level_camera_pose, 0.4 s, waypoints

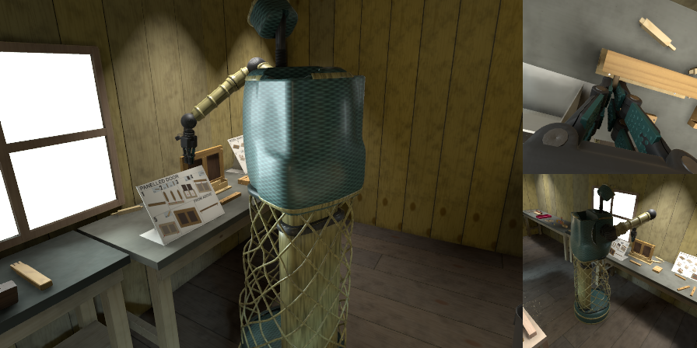R -432 457 1802, -11 99 9, 55 -1 83, 6. Base. Camera 738, -1 29 96, 100 4 0
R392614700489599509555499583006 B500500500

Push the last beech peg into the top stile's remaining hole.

R392615700488599508555499583021
